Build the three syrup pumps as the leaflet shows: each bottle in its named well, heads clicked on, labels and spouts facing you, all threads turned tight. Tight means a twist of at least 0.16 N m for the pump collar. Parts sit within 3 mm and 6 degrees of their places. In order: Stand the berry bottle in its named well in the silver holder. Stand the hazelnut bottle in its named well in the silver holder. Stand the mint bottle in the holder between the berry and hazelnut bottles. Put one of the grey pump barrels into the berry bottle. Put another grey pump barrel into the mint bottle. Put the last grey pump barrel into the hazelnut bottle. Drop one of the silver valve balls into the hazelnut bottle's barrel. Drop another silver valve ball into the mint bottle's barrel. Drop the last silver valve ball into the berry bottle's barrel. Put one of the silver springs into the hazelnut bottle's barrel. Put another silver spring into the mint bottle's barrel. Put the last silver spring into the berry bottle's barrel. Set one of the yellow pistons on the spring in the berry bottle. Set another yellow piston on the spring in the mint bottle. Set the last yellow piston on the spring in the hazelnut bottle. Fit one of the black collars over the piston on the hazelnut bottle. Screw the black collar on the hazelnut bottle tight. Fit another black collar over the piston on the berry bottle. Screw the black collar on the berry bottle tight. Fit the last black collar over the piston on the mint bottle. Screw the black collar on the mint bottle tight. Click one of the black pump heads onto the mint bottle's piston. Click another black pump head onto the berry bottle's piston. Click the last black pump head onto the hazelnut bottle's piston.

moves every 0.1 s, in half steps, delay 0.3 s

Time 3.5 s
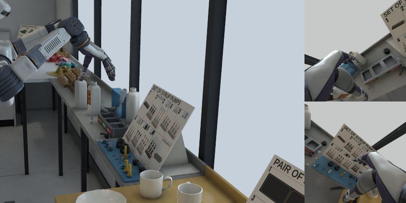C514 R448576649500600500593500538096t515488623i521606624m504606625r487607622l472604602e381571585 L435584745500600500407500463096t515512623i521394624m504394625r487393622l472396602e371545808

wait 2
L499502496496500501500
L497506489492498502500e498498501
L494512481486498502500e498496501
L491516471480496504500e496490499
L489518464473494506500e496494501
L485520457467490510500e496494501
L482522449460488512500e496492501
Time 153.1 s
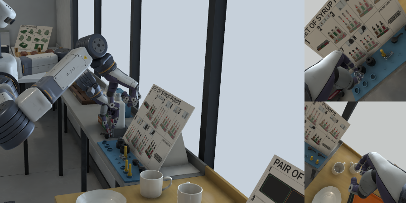C514 R482582559500600501593500538012t517528606i517566608m506543574r490540566l478539559e416576494 L460628671501600500402501479004t515468624i516442626m507455563r490458557l478459551e396572740

L498408555
L498420570
L495446587
L493472602e432502537
L493490609
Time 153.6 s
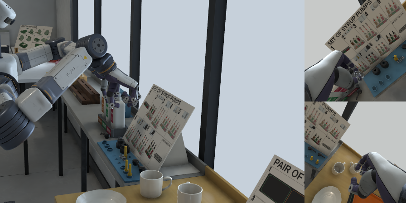C514 R482582559500600501593500538012t517528606i517566608m506543574r490540566l478539559e416576494 L459604682501600499402501480004t515468624i516442626m507455563r490457556l478458551e386561746

L494498612
L494500612499500498500
L494502612
L494502611
L493500609e448512516
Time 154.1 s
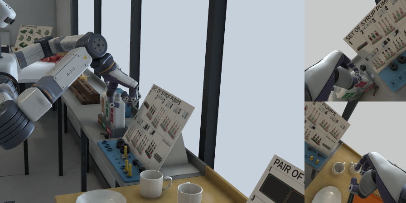C514 R482582560500600501593500538012t517528606i517566608m506543574r490540566l478539559e416576494 L458596704500600499402500480004t515468624i516442626m507455563r489457556l478458551e370562754

L493498602e455508511
L494500592e467508508
L498502568e478506504
L499500544
L500500521
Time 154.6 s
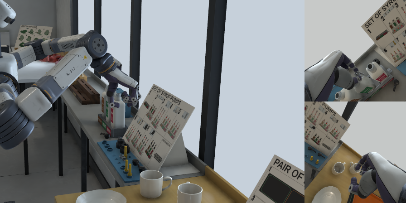C514 R482582560500600500593500538012t517528606i517566608m506543574r490540566l478539559e416576494 L456596734501600499402501480004t515468624i516442626m507455563r489457556l478458551e356566759

hold
L500500500
hold
hold
L498506501501500504500
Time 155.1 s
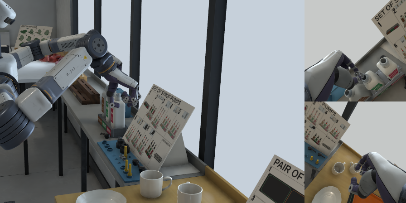C514 R482582559500600500593500538012t517528606i517566608m506543574r490540566l478539559e416576494 L456596744501600499402501480004t515468624i516442626m507455563r489457556l478458551e353567760

L498512501502500508500
L498514501503500510500
L500514500
L500514500
L500514500
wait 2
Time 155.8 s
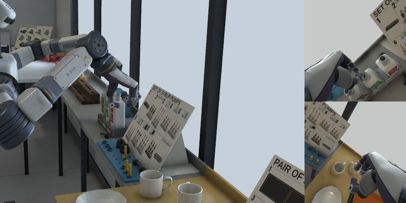C514 R482582559500600500593500538012t517528606i517566608m506543574r490540566l478539559e416576494 L455599744496600501402496480004t515468624i516442626m507455563r489457556l478458551e355567760

hold
L499510498
L500522500
L500528500
L501524502
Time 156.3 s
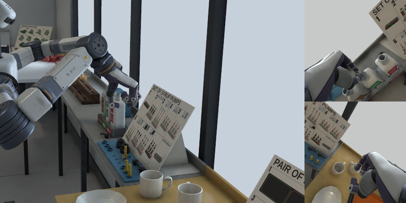C514 R482582559500600500593500538012t517528606i517566608m506543574r490540566l478539559e416576494 L455600744496600501402497480004t515468624i516442626m507455563r489457556l478458551e354568760

L500516500
hold
hold
hold
Lt501493498i501507498
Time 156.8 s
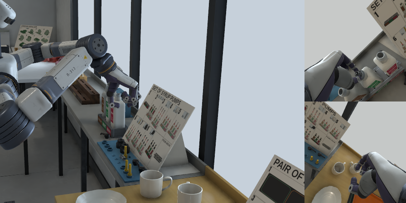C514 R482582560500600500593500538012t517528606i517566608m506543574r490540566l478539559e416576494 L455606744496600501402496480004t515468624i516442626m507455563r489457556l478458551e354570760

Lt500501500i500501500
Lt500502500i500498500
Lt500504500i500496500
Lt500506500i499491499m500500502r500501502l500501501
Lm500499504r501503503l500501504
Lt500501500m500500505r500502506l500501503
Li500499500m499502507r500501504l501501505
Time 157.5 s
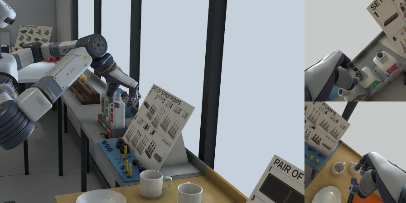C514 R482582559500600500593500538012t517528606i517566608m506543574r490540566l478539559e416576494 L455606744496600501402497480008t515471624i516440626m507455563r489457556l478458551e354570760

Lr500500503l500500503
Lm500501504r500500502l500500503
Lm500500502r500500502
Lm500500502r500500502
Lr500500502l501500501
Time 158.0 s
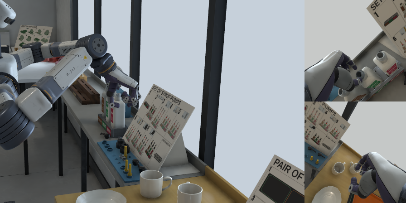C514 R482582559500600500593500538012t517528606i517566608m506543574r490540566l478539559e416576494 L455606744496600501402497480015t515474624i515432625m506456570r490460562l478460556e354570760

L500498500r500500502
L499484498
L502470487502500501500t500501500i500499500l500501501
L509472455507498502500
L517486419511498501500
L522498393515498502500e561476481
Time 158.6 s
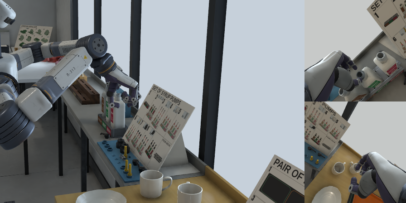C514 R482582560500600500593500538012t517528606i517566608m506543574r490540566l478539559e416576494 L455604744496600501402496480014t515474624i515432625m506457574r490460566l479460559e354570760

L523500384518498503500i500501500e575468473
L525500382518498503500e587466463
L525500382518498503500e591468456
L523502384518498505500
L523500382520498504500
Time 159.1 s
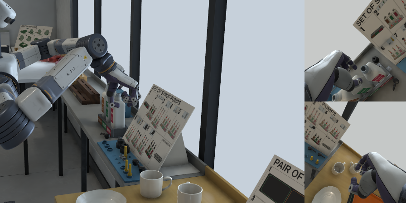C514 R482582559500600500593500538012t517528606i517566608m506543574r490540566l478539559e416576494 L460601723494599512403497477015t515475624i515431625m506457574r490460566l478461560e366564756

L525502382520498504500
L525500382520498502500e598468410
L525502382520498504500e593468399
L523502382520498504500e587472388
L523512382520498504500e582486383
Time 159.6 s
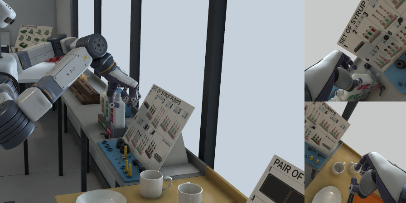C514 R482582559500600500593500538012t517528606i517566608m506543574r490540566l478539559e416576494 L465601694491596527403498475015t515475624i515432625m506457574r490460566l478461560e390557742

L522524387518498503500e573498382
L521546397518498503500e564514387
L518568409515498502500e555534398
L518584421511498503500e549566412
L515594431509500502500e542590425
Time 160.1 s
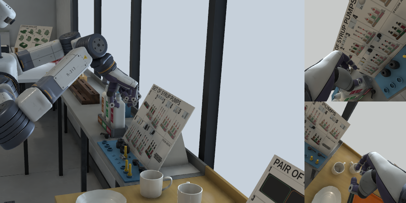C514 R482582559500600500593500538012t517528606i517566608m506543574r490540566l478539559e416576494 L471604667487590542404499473015t515475624i515432625m506457574r490460566l478461560e411552715

L514596435509500502500e533600429
L512596436509500502500e525604425
L511590438509498502500e513602427
L510582445506498500500e506590431
L508560458506500500500e499570448
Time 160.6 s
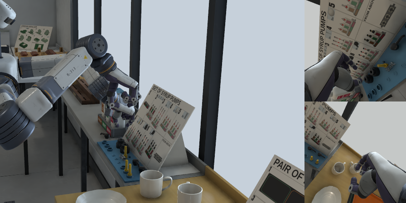C514 R482582560500600500593500538012t517528606i517566608m506543574r490540566l478539559e416576494 L475625648485585551404500472015t515475624i515432625m506457574r490460566l478461560e422568693

L506538473e496548468
L503520489
hold
hold
hold
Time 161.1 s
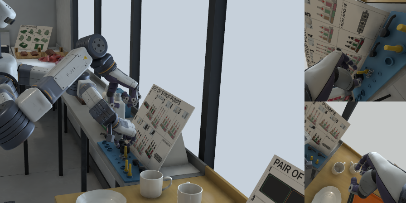C514 R482582559500600500593500538012t517528606i517566608m506543574r490540566l478539559e416576494 L477640638483582555404500471015t515475624i515432625m506457574r490460566l478461560e424588678

L500510500500496500500
L501522502500492500500
L501538502500488500500
L501546504500486500500e493538483
L501546502500490500500e491546484
L501542502
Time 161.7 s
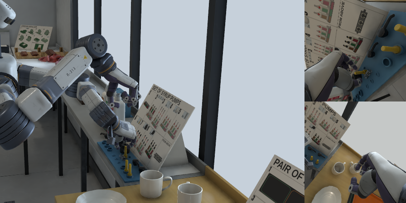C514 R482582559500600500593500538012t517528606i517566608m506543574r490540566l478539559e416576494 L477642638483582555405500470015t515475624i515432625m506457574r490460566l478461560e424590677

L500532500
L500524500
hold
hold
hold
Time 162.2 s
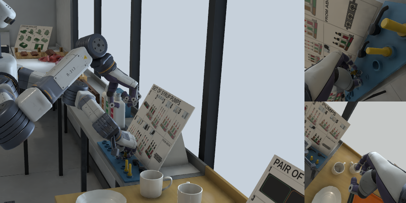C514 R482582559500600500593500538012t517528606i517566608m506543574r490540566l478539559e416576494 L477653638478582553407500462015t515475624i515432625m506457574r490460566l478461560e422599674

Lt501495500i500504500
hold
Li500505500
Lt500495500i500506500
L501502502t500495500
Lt501495500i501507500
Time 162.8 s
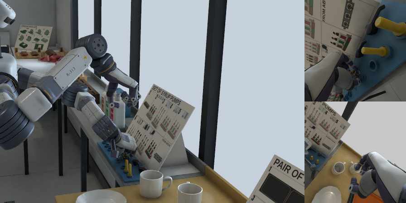C514 R482582559500600500593500538012t517528606i517566608m506543574r490540566l478539559e416576494 L477654638479582553407500463012t514472625i515433626m506457574r490460566l478461560e422599673

Lt501495500i501508500
Lt500495500i501509499
Lt500497499i501507498
Lt501493497i502511496m500500499r500499499l501500499
L498504501t502488495i503516494m500500497r500500497l501500497
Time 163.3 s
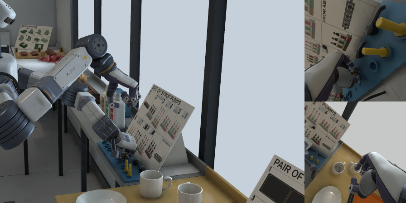C514 R482582559500600500593500538012t517528606i517566608m506543574r490540566l478539559e416576494 L477654638479582553407501463004t515466625i515438627m506457574r490460566l478461560e422599673

Lt502486495i503516494
Lt501487496m500500497r500500497l501500497
Lm500500497r500500497l501499497
Lm500500497
Lm500500497r500500497l500500498
